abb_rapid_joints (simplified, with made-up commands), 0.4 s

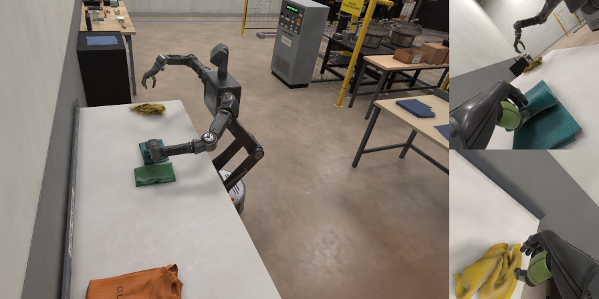R joints 94 85 -80 116 77 -71 33, 445 -388 1024, 1 0 -100, 100 -1 1, 36, tips 15 21 124, 21 72 125, 4 72 125, -13 73 122, -28 75 109. L joints 61 47 -64 59 139 -80 -93, 519 231 881, 0 -50 -87, 0 87 -50, 3, tips 16 -43 121, 21 -62 126, 3 -61 126, -13 -55 122, -27 -56 109. Torso joints 386. Base. Camera 718 1778 2001, -32 -75 -58, -94 34 8
T_ROB_R: MoveAbsJ [94.3,85.5,-79.6,116.2,77.0,-70.9,33.0], v10, fine, tool0;
T_ROB_R: g_MoveTo 35.7;
T_ROB_R: Set_thumb [15.1,21.4,124.2];
T_ROB_R: Set_index [21.3,71.8,125.3];
T_ROB_R: Set_middle [3.9,72.5,125.4];
T_ROB_R: Set_ring [-12.7,72.6,121.7];
T_ROB_R: Set_little [-27.7,74.6,109.4];
T_ROB_L: MoveAbsJ [60.6,47.5,-63.7,58.9,139.0,-80.0,-93.2], v10, fine, tool0;
T_ROB_L: g_MoveTo 3.5;
T_ROB_L: Set_thumb [15.7,-43.2,121.0];
T_ROB_L: Set_index [20.5,-62.3,125.8];
T_ROB_L: Set_middle [3.4,-61.1,125.5];
T_ROB_L: Set_ring [-12.7,-54.6,122.1];
T_ROB_L: Set_little [-27.4,-56.4,109.2];
Set_torso [386.3];
Set_base [0.0,0.0,0.0];

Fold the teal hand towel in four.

T_ROB_R: g_MoveTo 36.0;
T_ROB_R: Set_thumb [15.2,21.8,124.3];
T_ROB_R: Set_index [21.3,71.7,125.3];
T_ROB_R: Set_middle [3.7,71.9,125.3];
T_ROB_R: Set_ring [-12.6,72.7,121.7];
T_ROB_R: Set_little [-27.6,74.3,109.4];
T_ROB_L: MoveAbsJ [59.8,46.7,-63.2,55.6,139.3,-81.9,-95.6], v40, fine, tool0;
T_ROB_L: g_MoveTo 0.0;
T_ROB_L: Set_thumb [16.8,-55.1,116.7];
T_ROB_L: Set_index [20.0,-47.6,120.6];
T_ROB_L: Set_middle [4.0,-53.8,122.2];
T_ROB_L: Set_ring [-12.6,-55.0,122.0];
